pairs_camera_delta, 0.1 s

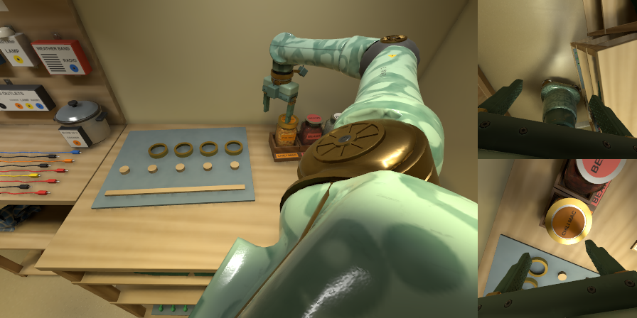R 134 -161 745, 1 72 69, 67 51 -54, 89. L -527 241 319, 3 72 69, 51 -60 61, 110. Base. Head -59 45. Camera 582, 0 -71 -70

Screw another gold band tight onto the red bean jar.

R: position x=-9 y=+0 z=-1 rotation rx=+0.0 ry=-6.7 rz=-6.7 | L: position x=+0 y=+0 z=+0 | base forward=+0 left=+0 turn_left=+0.0
